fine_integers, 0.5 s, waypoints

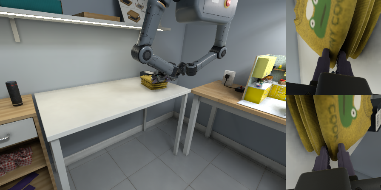R 333 -68 85, 76 1 -64, 64 1 76, 19. L 335 68 85, 76 1 -65, -65 0 -76, 17. Base. Camera -615 730 417, 80 -47 -38, -49 -87 5
33295,-6811,8469,16916,17210,8010,1861,33496,6822,8504,-17075,16982,-7822,1685,0,0,0

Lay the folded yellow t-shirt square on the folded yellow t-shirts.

33778,-6782,7940,16921,17200,8017,720,33991,6818,7927,-17075,16970,-7837,628,5,1,0
